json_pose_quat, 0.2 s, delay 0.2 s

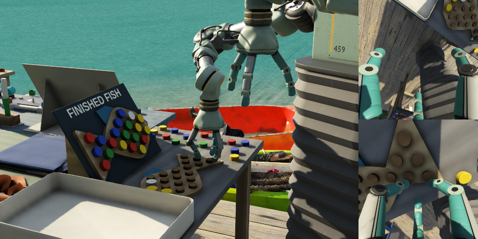R 312 -345 50, 1 -1 -100, -84 54 -1, 44, tips 0 -30 146, 27 15 147, -26 15 147. L 452 -7 340, 0 0 -100, 0 -100 0, 142, tips 0 82 147, 71 -41 147, -71 -41 147. Base. Camera 1198 739 601, -56 -78 -30, -81 58 -1
{"right": {"position": [0.312, -0.345, 0.050], "rotation": [0.003, -0.477, 0.879, -0.004], "gripper": 0.044, "thumb": [0.000, -0.030, 0.146], "index": [0.027, 0.015, 0.147], "middle": [-0.026, 0.015, 0.147]}, "left": {"position": [0.452, -0.007, 0.340], "rotation": [0.001, -1.000, 0.000, 0.001], "gripper": 0.142, "thumb": [0.000, 0.082, 0.147], "index": [0.071, -0.041, 0.147], "middle": [-0.071, -0.041, 0.147]}, "base": [0.000, 0.000, 0.000]}

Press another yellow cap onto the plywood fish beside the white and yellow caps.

{"right": {"position": [0.208, -0.352, 0.039], "rotation": [-0.001, -0.453, 0.891, -0.003], "thumb": [0.000, -0.030, 0.147], "index": [0.026, 0.015, 0.146], "middle": [-0.026, 0.015, 0.146]}}
